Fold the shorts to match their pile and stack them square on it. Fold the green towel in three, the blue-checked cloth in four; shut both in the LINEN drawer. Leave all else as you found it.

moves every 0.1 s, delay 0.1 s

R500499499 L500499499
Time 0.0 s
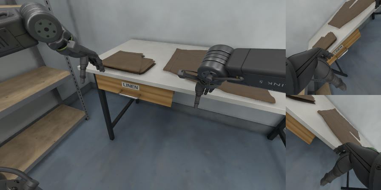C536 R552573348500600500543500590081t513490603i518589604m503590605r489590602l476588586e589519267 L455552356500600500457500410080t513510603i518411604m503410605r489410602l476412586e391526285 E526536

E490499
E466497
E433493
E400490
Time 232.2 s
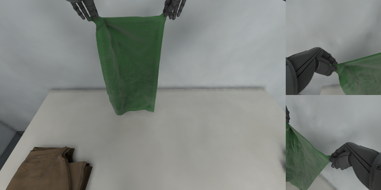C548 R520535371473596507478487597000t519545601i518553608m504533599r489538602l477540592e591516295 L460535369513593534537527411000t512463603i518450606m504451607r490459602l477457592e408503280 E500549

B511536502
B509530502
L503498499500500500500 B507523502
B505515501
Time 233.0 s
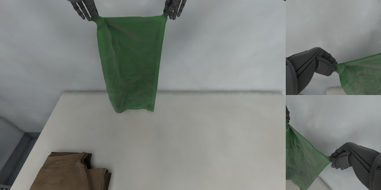C548 R520535371473596507478487597000t519545601i518553608m504533599r489538602l477540592e592516295 L461535369513593533537527411000t512463603i518450606m504451607r490459602l477457592e409503280 E500549

hold
hold
hold
hold
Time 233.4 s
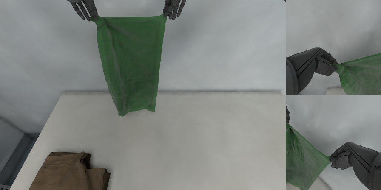C548 R520535371473596507478486597000t519545601i518553608m504533599r489538602l477540592e590516295 L460535369513593534537527411000t512463603i518450606m504451607r490459602l477457592e407503280 E500549

hold
R501499498 L501499498
hold
hold
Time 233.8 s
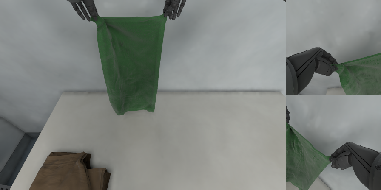C548 R520535371473596507478487597000t519545601i518553608m504533599r489538602l477540592e590516295 L460535369513593533537527411000t512463603i518450606m504451607r490459602l477457592e407503280 E500549

hold
hold
hold
hold
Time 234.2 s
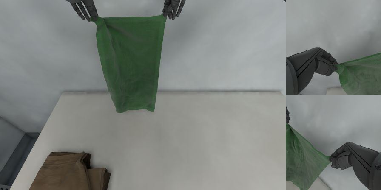C548 R519535371473596507478487597000t519545601i518553608m504533599r489538602l477540592e590516295 L460535369513593533537527411000t512463603i518450606m504451607r490459602l477457592e407503280 E500549

hold
hold
hold
hold
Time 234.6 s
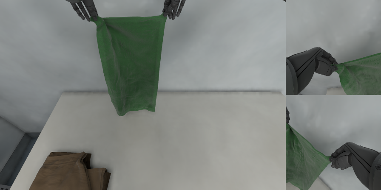C548 R519535371473596507478487597000t519545601i518553608m504533599r489538602l477540592e590516295 L460535369513593533537527411000t512463603i518450606m504451607r490459602l477457592e407503280 E500549

hold
hold
hold
hold
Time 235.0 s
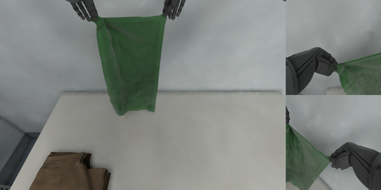C548 R519535371473596507478487597000t519545601i518553608m504533599r489538602l477540592e590516295 L460535369513593533537527411000t512463603i518450606m504451607r490459602l477457592e407503280 E500549

hold
hold
hold
hold
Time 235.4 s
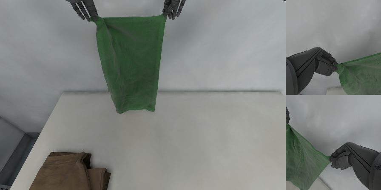C548 R519535371473596507478487597000t519545601i518553608m504533599r489538602l477540592e590516295 L460535369513593533537527411000t512463603i518450606m504451607r490459602l477457592e407503280 E500549

hold
hold
hold
hold
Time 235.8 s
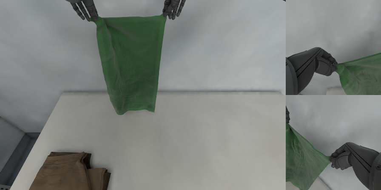C548 R519535371473596507478487597000t519545601i518553608m504533599r489538602l477540592e590516295 L460535369513593533537527411000t512463603i518450606m504451607r490459602l477457592e407503280 E500549

hold
hold
hold
hold
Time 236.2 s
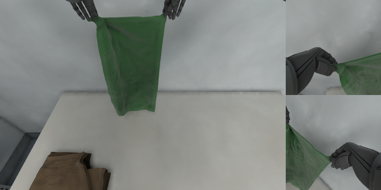C548 R519535371473596507478487597000t519545601i518553608m504533599r489538602l477540592e590516295 L460535369513593533537527411000t512463603i518450606m504451607r490459602l477457592e407503280 E500549

hold
hold
hold
R500500510501500500500 L499499511
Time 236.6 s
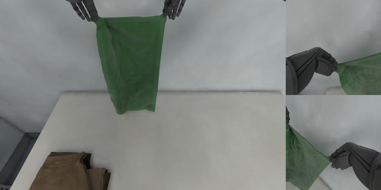C548 R519535371473596507478487597000t519545601i518553608m504533599r489538602l477540592e590516295 L460535369513593533537527411000t512463603i518450606m504451607r490459602l477457592e407503280 E500549

R498500522502501501500 L497499524501500500500
R497501536504501501500 L495499538
R497501543505502501500 L495500545502500500500
R498501539506502501500 L496500540503499500500e521508521
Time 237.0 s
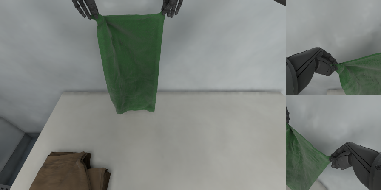C548 R518535378472596509479485596000t519545601i518553608m504533599r489538602l477540592e586517299 L459535376513593534537527411000t512463603i518450606m504451607r490459602l477457592e410505284 E500549

R500502528507502501500 L498501530e518506516
R503511512506502501500 L502509514503499500500
R507520500e510508499 L506519502
R514525493 L513524494
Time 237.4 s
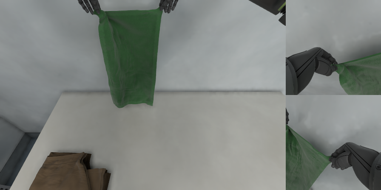C548 R518536389471595516481478596000t519545601i518553608m504533599r489538602l477540592e581520301 L458537387512593535537529412000t512463603i518450606m504451607r490459602l477457592e415507289 E500549

R522524491 L520524492501500500500
R531521490 L529520490
R538517488 L537517489
R542514486 L541513486e523497509
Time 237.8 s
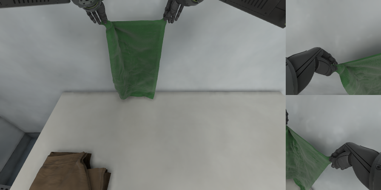C548 R524545387471594517481477595000t519545601i518553608m504533599r489538602l477540592e589523300 L464545386512592537537530412000t512463603i518450606m504451607r490459602l477457592e417508291 E500549

R543511483 L541510484e525496508
R541508481499500500500 L540507482499501499500e524495507
R539507479498500499500 L538506480498501499500
R535506477497499499500 L534506478497501499500
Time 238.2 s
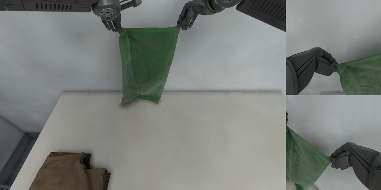C548 R536549383471594518482477595000t519545601i518553608m504533599r489538602l477540592e600527293 L476549382512592537537530412000t512463603i518450606m504451607r490459602l477457592e424506294 E500549

R531507475 L530507475
R526508471497499499500e523506476 L525508471498501499500
R522510467 L520510467498501499500
R516512463497500499500 L515512463497501498500e504494496
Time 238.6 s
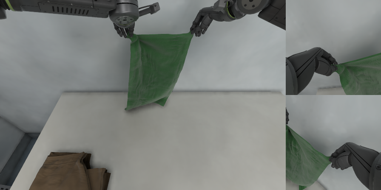C548 R547552376471595515481479596000t519545601i518553608m504533599r489538602l477540592e609530285 L488552374512593534536528411000t512463603i518450606m504451607r490459602l477457592e429505295 E500549

R512513461497500499500 L511513461
R508516462497499499500 L507515462497501499500
R504518463497499499500 L503518464497502499500
R501521466497499499500 L500521467496503499500
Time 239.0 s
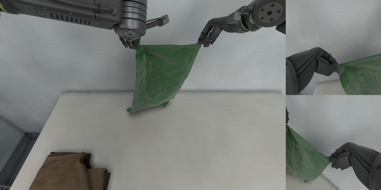C548 R554556362472595512480482596000t519545601i518553608m504533599r489538602l477540592e617533276 L494556361514594532536525410000t512463603i518450606m504451607r490459602l477457592e429503293 E500549

R499524467497499499500 L499524468496504499500
R499527468497499499500 L498527469497504499500e493503501
R499529468497499499500 L498529468497504499500e495504502
R499530469497500499500 L498530469497504499500e496506503
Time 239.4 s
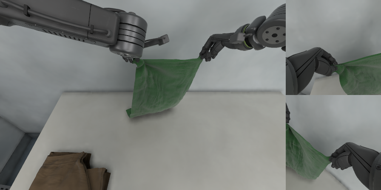C548 R554565351473596509479485597000t519545601i518553608m504533599r489538602l477540592e622537269 L494565350516595528532522408000t512463603i518450606m504451607r490459602l477457592e427503293 E500549

R499530469497500499500 L499530469496504499500e496508505
R499530469496499499500 L498530470496505499500e497509506
R499529469496499499500 L498529470496505498500e497509506
R498529470496499499500 L498530470495505498500
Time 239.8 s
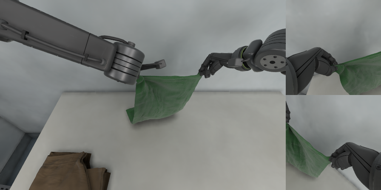C548 R554574342474596506479488597000t519545601i518553608m504533599r489538602l477540592e625541263 L494574341517595524529519406000t512463603i518450606m504451607r490459602l477457592e425505294 E500549

R498529470496499499500 L499529470495505499500
R499529470496499499500 L499529470494505499500
R499529470496499499500 L499529470494505499500
R499529470496499499500 L499530471494505499500
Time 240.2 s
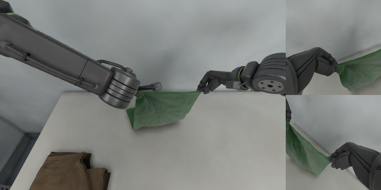C548 R554586331475597501477493597000t519545601i518553608m504533599r489538602l477540592e627546257 L494585329520596518522513403000t512463603i518450606m504451607r490459602l477457592e425509297 E500549

R499530471496499499500 L499530471495505499500e503515510
R499527474496499499500 L499527474495505499500e504514509
R499524477 L499524477495504499500e503513508
R499518482497499499500 L499519482496503499500e502511507
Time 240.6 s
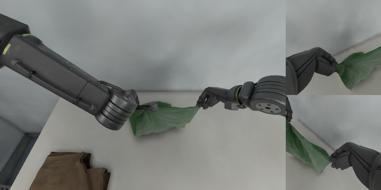C548 R554596321476597497476497597000t519545601i518553608m504533599r489538602l477540592e629549252 L494596320522597511517508402000t512463603i518450606m504451607r490459602l477457592e426514300 E500549

R499513486 L499514486497502499500
R499508491 L499508491
hold
hold
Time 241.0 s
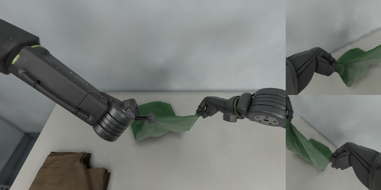C548 R554601316476597494475500597000t519545601i518553608m504533599r489538602l477540592e629550249 L494601315523597508514504401000t512463603i518450605m504451607r490459602l477457592e427518302 E500549

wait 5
R499499499
R499499500 L500500500 B499500500
R499499501 L500500501 B498500500
R499499502 L500500502 B497500500
